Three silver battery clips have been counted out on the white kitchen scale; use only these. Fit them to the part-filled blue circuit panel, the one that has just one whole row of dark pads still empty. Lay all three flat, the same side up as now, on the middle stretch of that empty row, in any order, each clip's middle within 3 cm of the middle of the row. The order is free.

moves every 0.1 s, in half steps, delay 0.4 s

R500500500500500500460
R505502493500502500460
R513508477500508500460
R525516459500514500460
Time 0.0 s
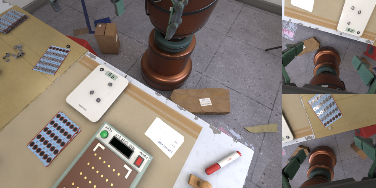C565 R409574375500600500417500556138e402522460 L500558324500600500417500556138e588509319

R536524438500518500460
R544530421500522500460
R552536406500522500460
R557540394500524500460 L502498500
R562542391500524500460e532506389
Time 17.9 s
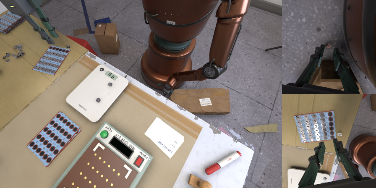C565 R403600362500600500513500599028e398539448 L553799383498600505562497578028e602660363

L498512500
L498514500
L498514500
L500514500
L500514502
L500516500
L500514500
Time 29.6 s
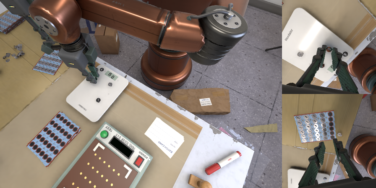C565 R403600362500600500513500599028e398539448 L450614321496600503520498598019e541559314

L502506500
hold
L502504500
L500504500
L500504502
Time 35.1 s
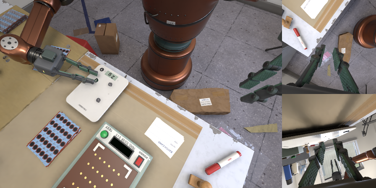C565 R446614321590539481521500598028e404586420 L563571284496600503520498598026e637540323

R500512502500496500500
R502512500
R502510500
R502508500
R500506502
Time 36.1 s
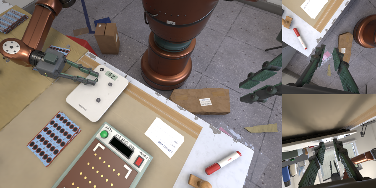C565 R446617322590539483518500598028e406587418 L563571284496600503520498598026e637540323

hold
hold
hold
hold
hold
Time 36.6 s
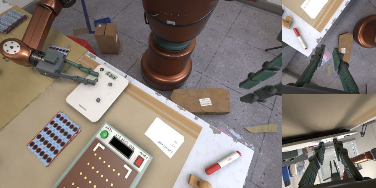C565 R446617322591539483518500598028e406587418 L563571284496600503520498598026e637540323

R500500502500500500489
hold
hold
hold
hold
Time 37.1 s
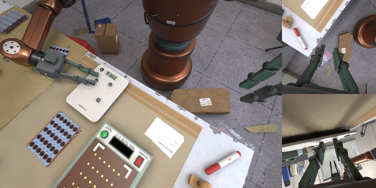C565 R446617322590539483518500598028e406587418 L563571284496600503520498598026e637540323

hold
R500498500500500500495
R500492500
R500486500500500502500
R500484500501500510500
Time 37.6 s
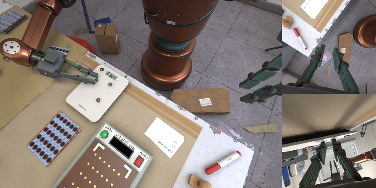C565 R446617322590539483519500598020e405587418 L563571284496600503520498598026e637540323

R502486500504500521500
R506490501506500533500
R508490499509500543500
R510492499510500550500
R508490499510500550500
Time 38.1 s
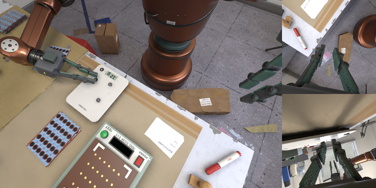C565 R446616322589541483519500598020e405586419 L563571284496600503520498598026e637540323

R510492499510500550500
R508492499510500550500
R510494499510500552500
R510494499510500552500
R510496497510500552500
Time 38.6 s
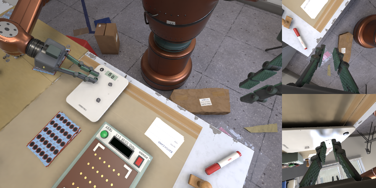C565 R448614321573567486518500598020e404573418 L563571284496600503520498598026e637540323

R510496497510500550500
R510498497510500550500e541424465
R510500499510500550500
R510500499508500551500
R510500499510500552500
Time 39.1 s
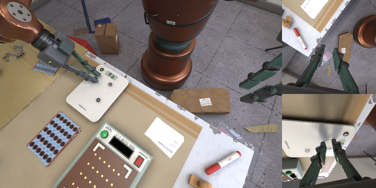C565 R450613321546589492519500598020e407558414 L563571284496600503520498598026e637540323

R510500499510500550500
R510500499510500550500
R508500499510500550500
R508498499510500552500
R508496499510500552500
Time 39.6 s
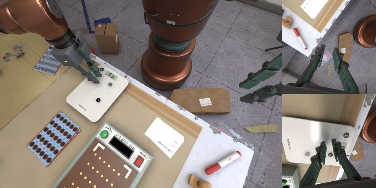C565 R452614320512599498519500598020e416544406 L563571284496600503520498598026e637540323

R508496499510500552500
R508498499510500550500
R508500499510500550500
R506502499510500550500
R506502499508498549500
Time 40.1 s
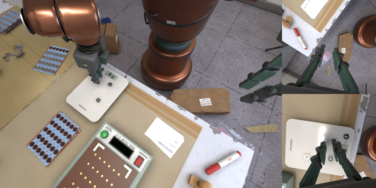C565 R454614320478597505519500598020e430535396 L563571284496600503520498598026e637540323

R506502501508500549500
R504502500508500549500
R504504500510500552500
R504506500510500550500
R504506500509498543500
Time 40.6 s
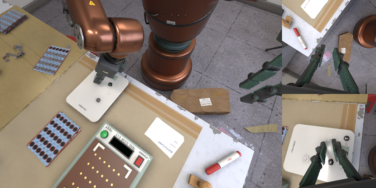C565 R455614320446583511519500598020e448532386 L563571284496600503520498598026e637540323

R502506500506498535500
R500506500503498523500
R500508502
hold
R500504500
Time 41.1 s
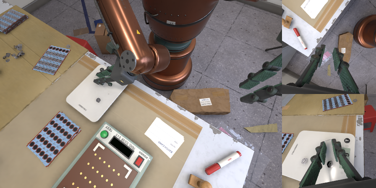C565 R456615320422560515519500598020e466537378 L563571284496600503520498598026e637540323

R500502500
hold
hold
R500500502500500500510
hold
hold
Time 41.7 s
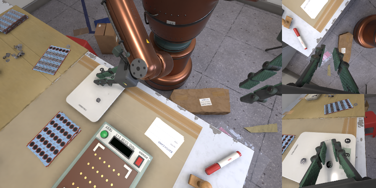C565 R456617320417554515518500598020e471540376 L563571284496600503520498598026e637540323

hold
hold
R500494500
R500484500
R500478502499496496500
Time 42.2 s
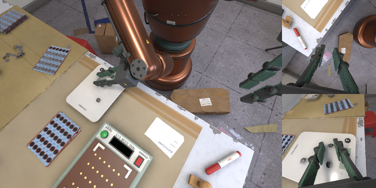C565 R456617320417554515518500598030e471540376 L563571284496600503520498598026e637540323

R500476504497490488500
R497482506496482479500e452444532
R495486505498474469500
R493492505498468466500
R493492505499464462500
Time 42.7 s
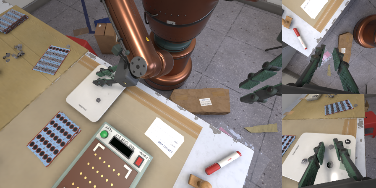C565 R456615320418555514517500598030e471539376 L563571284496600503520498598026e637540323

R493494507501464462500
R493492505503464460500
R493494505505464460500
R491496505507464461500
R491496505509464463500
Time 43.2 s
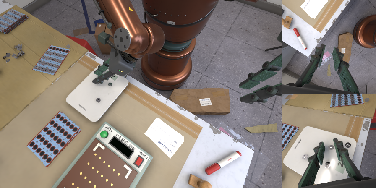C565 R455612321430571498497500600030e458528384 L563571284496600503520498598026e637540323

R492496503511464463500
R490496501513464463500
R490498501515464464500
R490498501517464464500
R490498501518464466500
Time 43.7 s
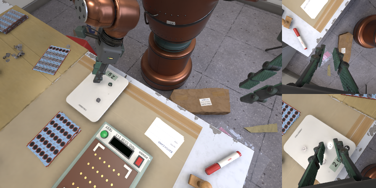C565 R453612322453587487472500596030e438524396 L563571284496600503520498598026e637540323

R492498499518464466500
R492500497520464468500
R492500499520466470500
R494500497519470476500
R496500500514478484500
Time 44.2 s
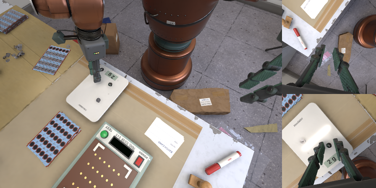C565 R451611321480597489449499586030e425530404 L563571284496600503520498598026e637540323

R498500500507488491500
hold
hold
hold
R502500500500498500500
